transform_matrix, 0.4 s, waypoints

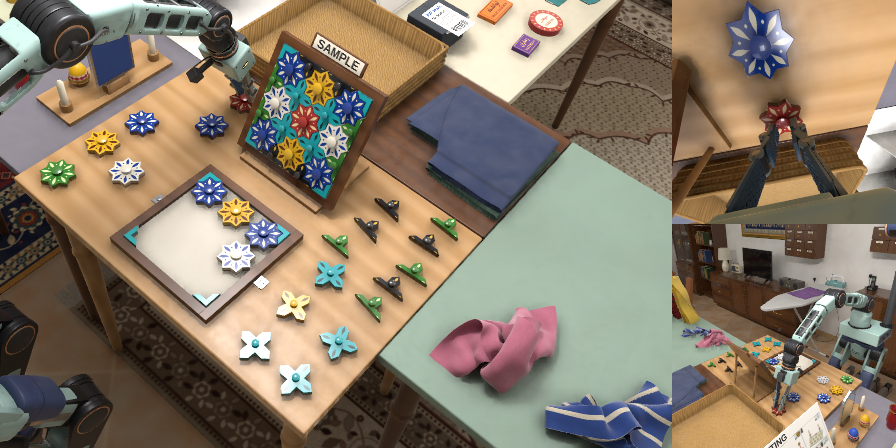R 797 25 39, 38 4 -93, -10 100 0, 21. Base. Camera -37 -828 1142, 50 33 -80, 65 -75 9
matrix: -0.921 -0.098 0.376 0.797 -0.089 0.995 0.041 0.025 -0.378 0.005 -0.926 0.039; gripper: 0.021
base: 0.000 0.000 0.000

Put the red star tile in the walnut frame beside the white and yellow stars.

matrix: -0.919 -0.116 0.376 0.780 -0.106 0.993 0.048 0.030 -0.379 0.004 -0.925 0.077; gripper: 0.013
